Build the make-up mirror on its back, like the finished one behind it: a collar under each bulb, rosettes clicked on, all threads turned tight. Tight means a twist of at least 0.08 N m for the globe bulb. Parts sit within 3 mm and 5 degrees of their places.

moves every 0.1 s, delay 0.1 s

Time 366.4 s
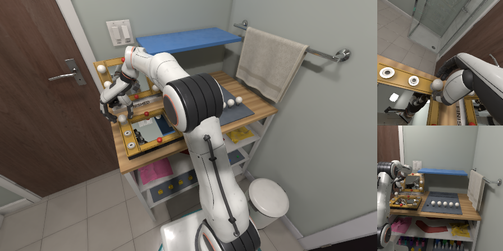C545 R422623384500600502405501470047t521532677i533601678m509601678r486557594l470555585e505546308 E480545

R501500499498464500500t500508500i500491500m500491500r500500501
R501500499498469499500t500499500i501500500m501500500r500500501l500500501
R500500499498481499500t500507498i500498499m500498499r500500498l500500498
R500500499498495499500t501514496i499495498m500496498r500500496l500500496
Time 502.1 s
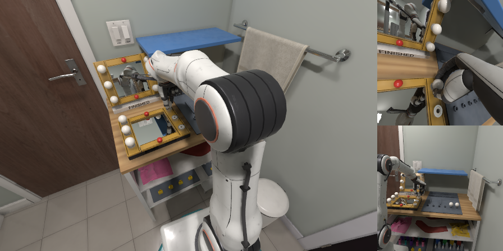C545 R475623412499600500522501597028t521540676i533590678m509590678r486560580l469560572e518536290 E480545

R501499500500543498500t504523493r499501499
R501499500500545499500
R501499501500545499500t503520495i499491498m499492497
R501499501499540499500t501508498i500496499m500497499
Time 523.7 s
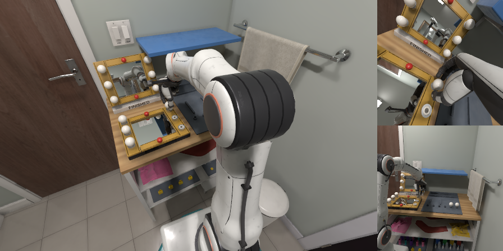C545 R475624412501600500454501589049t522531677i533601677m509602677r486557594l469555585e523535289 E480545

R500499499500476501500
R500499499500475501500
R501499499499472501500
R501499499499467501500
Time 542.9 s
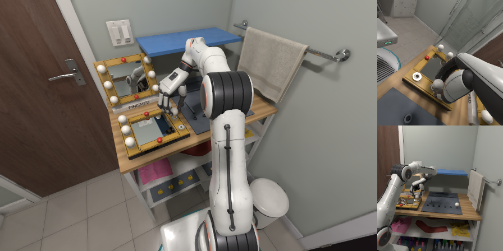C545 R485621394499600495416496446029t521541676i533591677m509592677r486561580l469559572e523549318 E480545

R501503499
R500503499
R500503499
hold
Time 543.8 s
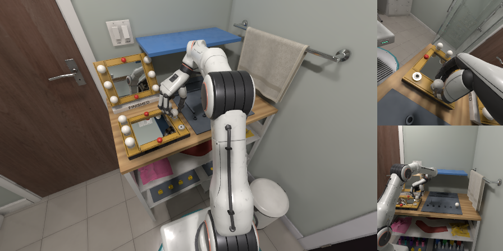C545 R485622394498600495411496455029t520541676i533591677m509592677r486561580l469559572e524547315 E480545

R501501500500519500500
R501501499501519500500
R501501499501518501500
R501501499501519501500
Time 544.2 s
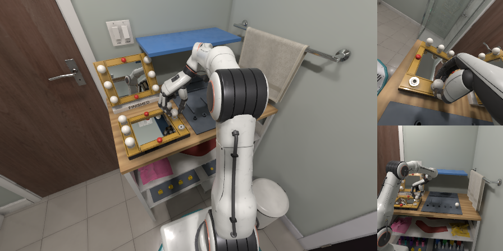C545 R485622394497600495402496478029t520541676i533591677m509592677r486561580l469559572e526543310 E480545

R501501499501519500500
R501501499501519500500
R501501499501518500500
R501501499501518500500
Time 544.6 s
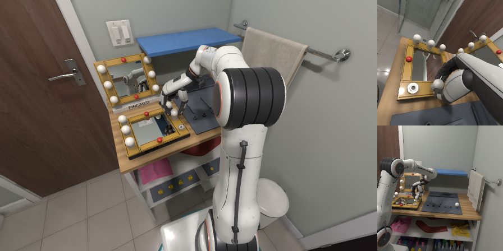C545 R485622394496600496400496506029t521541676i533591677m509592677r486561580l469559572e527539301 E480545

R501501500501517500500t501510498i500496499m500496499
R501501500501511500500t500503500i500499500m500499500
Rt500499500i500501500m500501500
Rt500499500m500501500
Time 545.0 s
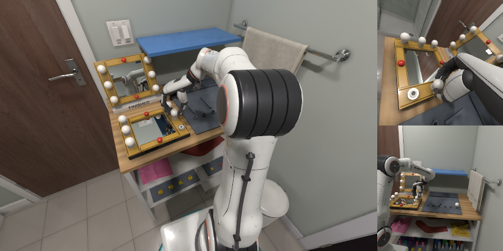C545 R485622395495600498403496526031t521540676i534592678m509593678r486561580l469559572e528536293 E480545

Rt500498500i500502500m500502500
Rt500498500i500502500m500502500
Rt500494500i500506500m500506500r500499502l500499502
Rt500493500i500507500m500506500r500498506
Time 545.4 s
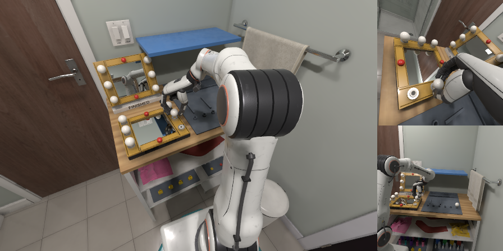C545 R485623395495600498403496526038t521537676i534595678m509596677r486561580l469559573e528536293 E480545

Rm500505500r500498505l501497507
Rt501498500i500503500r500498509l501499504
Rt501499500l502497505
R500498499501500498500r500499506l501498504
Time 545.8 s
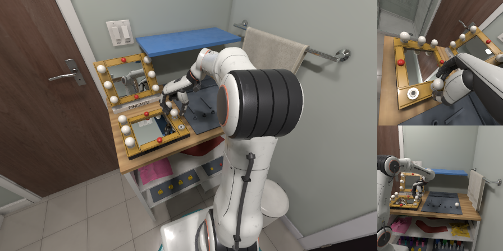C545 R485623395495600498403496526048t521532676i534601678m509601678r486557590l470556579e528536292 E480545

R499497499502500497500l501498504
R499497499501500497500r500500502
R500498499501500498500l500501502
hold
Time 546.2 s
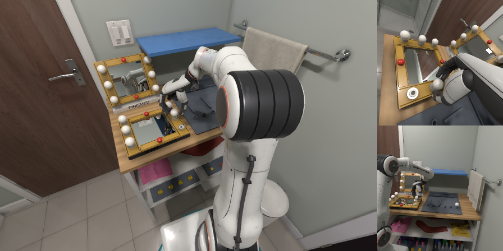C545 R485622395499600499403500526048t521531676i534601678m509601678r486557593l470554583e528535291 E480545

hold
Rl500500501
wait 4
R500499499500490500500
R500499499500477500500t500502500i500499500m500498500
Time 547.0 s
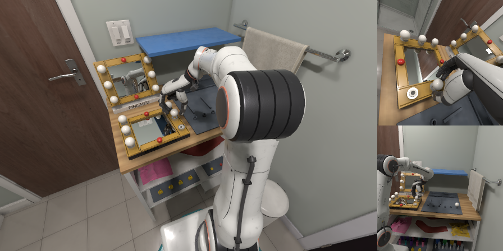C545 R485622394500600500403500524048t521531676i534601678m509601678r486557593l469555584e527536293 E480545

R500500500500467500500t500503500i500500501m500499500
R500500499500462500500t501509499i500497500m500497499r500500497l501501497
R500500499499465500500t500503500i500497500m500496500r500500501l501500500
R500500499498472500500t500507501i500491500m500491501r500500501
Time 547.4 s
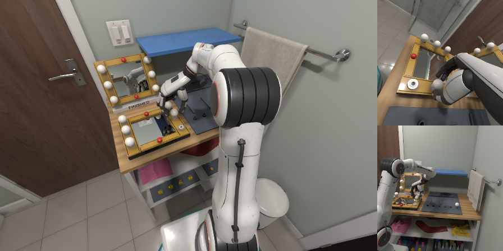C545 R485622394500600501402500481043t522535676i534600678m509600677r486557593l470555584e526540304 E480545

R500500500498485499500t499497501i500489500m500490501l500500502
R500500500499498499500t500505499i500499499m500500499r500500499l500501500
R500499499500513500500t501513496i499499498m500500497r500500496l500501497
R501499499500525500500t502521494i499496498m499496497
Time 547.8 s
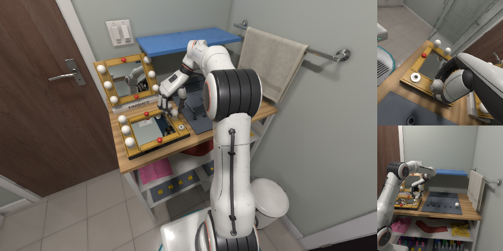C545 R485622394500600500409500458033t522537677i534591678m509592678r486557594l470555584e524544311 E480545

R500499498500536500500r500500496l501501496
R499498498500544500500t502519495i499492498m500492498r500500496l501501496
R499498498501544501500r500500496
R499498499502542500500t502520495i499492498r500501496l500501497
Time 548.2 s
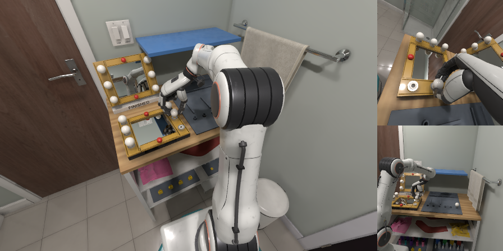C545 R485623394501600498401501515029t522541676i533591677m509592676r486557587l470557579e527536293 E480545

R499498499502538500500r500501496l500501497
R499498499502532500500r499501496l500501497
R499498499502528500500r499501496l500501497
R499499499502527500500
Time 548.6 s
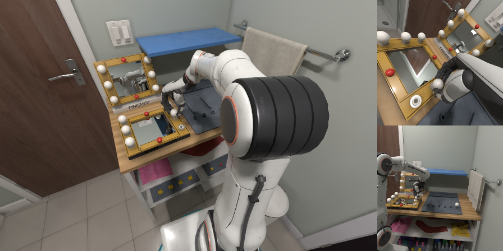C545 R485623395500600498420501560029t522541676i533591677m509592676r486558583l470558575e528533281 E480545

R499499499501525499500t501520494r500502498l500501498
R499499499501523499500
R500499500501522499500
R500499500501521499500r499502499
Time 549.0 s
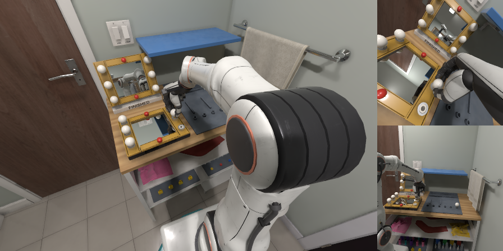C545 R485623395500600499448501586029t521541676i533591677m509592676r486560580l469560573e528532272 E480545

R500499500501521499500
R500499500501522500500
R500499500501522499500
R500499500500522499500
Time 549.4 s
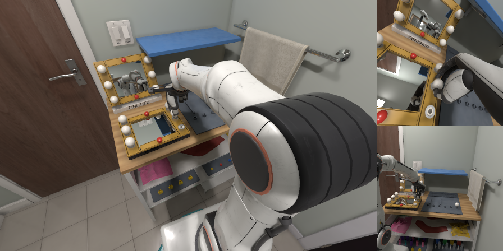C545 R485623395499600499479500598029t521541676i533591677m509592677r485561580l469560573e529532269 E480545

R500499500500522499500
R500499500500525499500
R500499501500531499500
R501499501500535499500
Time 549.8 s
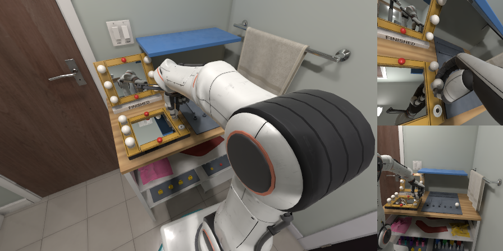C545 R485623394499600500520501598029t521542676i533591677m509592677r485561580l469560572e527532272 E480545

R501499501500540499500
R501498501500544498500
R501498501499544498500t501510498i499496499m500496499
R502498501499537499500t500501500i499500500m500499500
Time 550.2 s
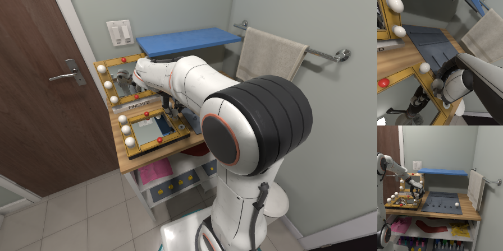C545 R485623394499600501567500574029t521541676i533591677m509592677r485561580l469560572e520534281 E480545

R502498500499525499500t500499500i500501500m500501500
R501499500499512499500t500499500i500502500m500502500
R501499500i501503500m500503500
R502499499500501500500t501499499i500503500m500503500
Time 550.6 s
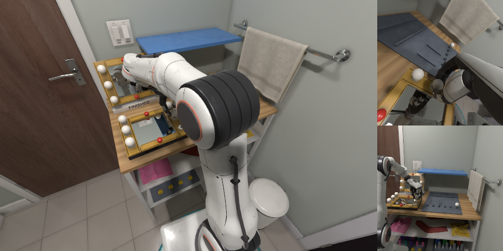C545 R485623395500600500590500543034t521538676i533593677m509593677r485561580l469560572e513537291 E480545

Rt501493499i500506500m500506500r500497504l501497503
Rt501492500i500506501r501496505l500498504
Rt500494501m500504501r500498508l501497508
R500499500500493500500t500499501m500502501r500499506l501499505
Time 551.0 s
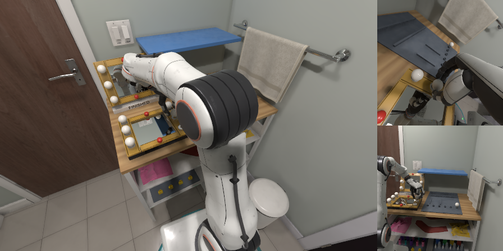C545 R485622395500600500591500542047t521531676i534600678m509600677r486558584l469557576e513537292 E480545

R500499500500480500500i500501500
R501499499500468500500m500501500r500500503l501500502
R501499499500459501500r500500503l500500502
R501498499500456501500r500500503l500500502
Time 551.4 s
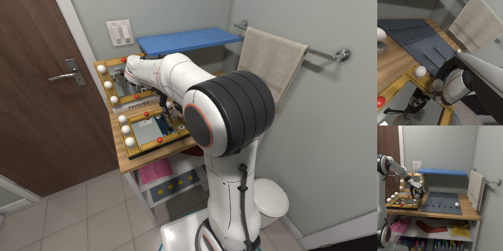C545 R485623395501600499570500571049t521531677i534601678m509601678r486557590l470556581e520534282 E480545

R501498498501459501500r500500503l500500502
R501498498501463502500l501500502
R501498499501468502500
R501498500501473501500
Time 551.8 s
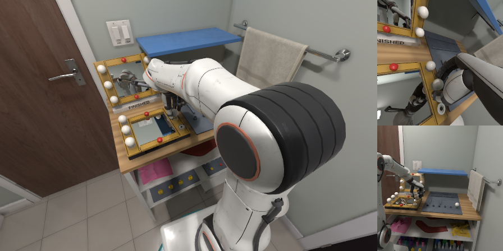C545 R484623395501600498524501597049t521531677i534601678m509602678r486557593l469556584e526532273 E480545

R501499500501476501500l500499501
R501499500501478501500
R501498500501479502500
R501498499500478502500
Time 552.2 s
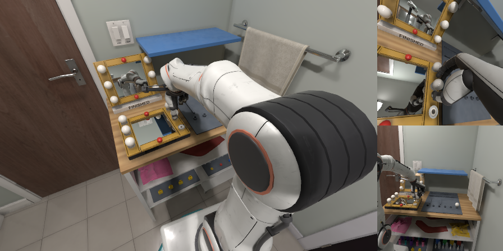C545 R484623395501600499481501598049t521531677i534601678m509602678r486557594l469555585e529532269 E480545

R501499499500478501500
R501499500500479501500
R501499500500479501500
R501499500500478501500
